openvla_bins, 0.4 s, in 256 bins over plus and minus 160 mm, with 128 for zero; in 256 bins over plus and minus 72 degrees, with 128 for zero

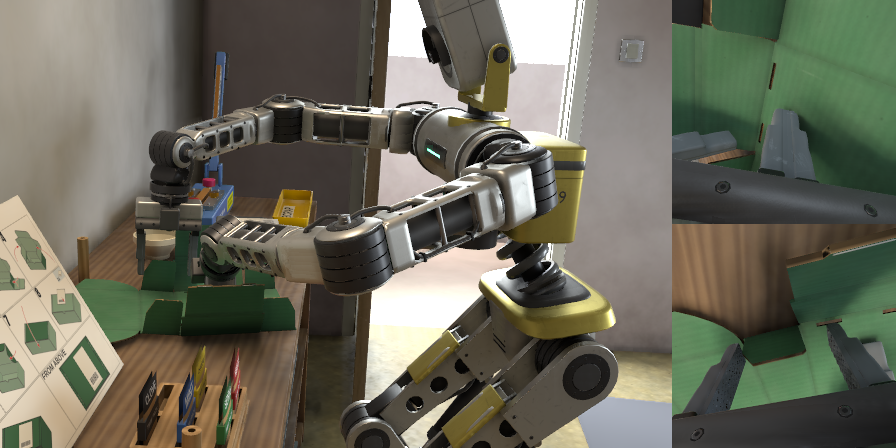R -298 77 1384, -9 97 20, 97 4 25, 74. L -212 119 1370, -22 45 86, 12 89 -44, 0. Base. Camera 1203, 5 -96 -26

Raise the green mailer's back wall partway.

148 117 129 127 127 132 168 128 128 128 128 128 128 0 128 128 128
